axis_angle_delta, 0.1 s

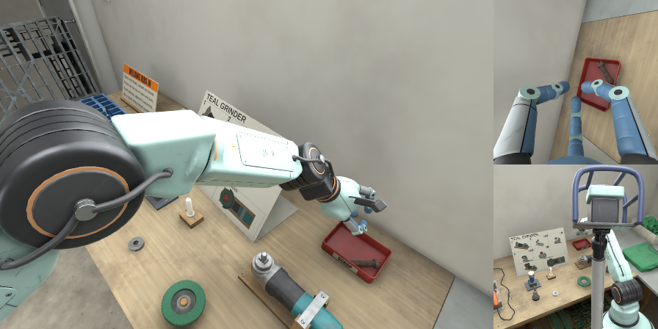R 745 -185 171, 59 -40 -70, -67 24 -70, 21, tips 0 -20 145, 16 9 145, -15 9 145. Base. Camera 277 -270 664, 54 53 -66, 71 -70 1

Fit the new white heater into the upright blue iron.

position: -3.1 3.3 2.3; rotation: 0.12 0.86 -0.49 0.3; gripper: 3.0; thumb: 0.0 -0.3 0.1; index: 0.4 0.2 0.2; middle: -0.5 0.3 0.2
base: 0.0 0.0 0.0
